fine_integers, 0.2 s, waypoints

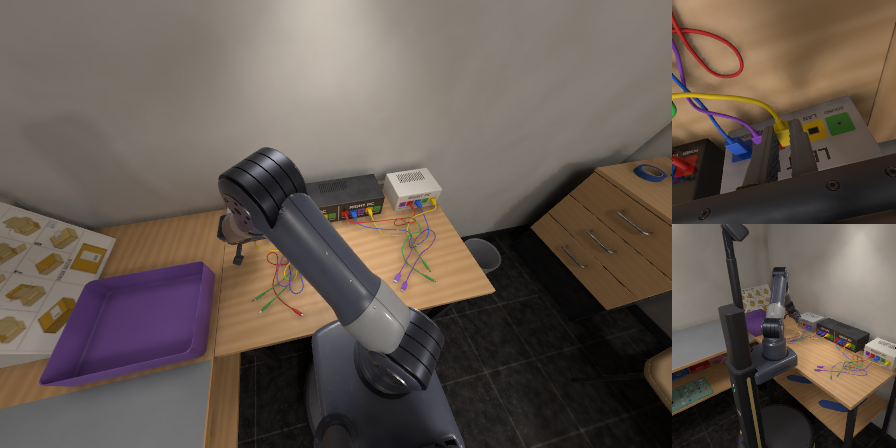R 524 341 84, 47 1 -88, -3 100 -1, 14. Base. Head -12 53. Camera 14 140 770, 59 -12 -80, -20 -98 0
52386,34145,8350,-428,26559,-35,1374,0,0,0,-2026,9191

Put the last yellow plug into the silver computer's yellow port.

53083,36835,7459,-982,26532,207,47,19,1,-3,-2028,9191
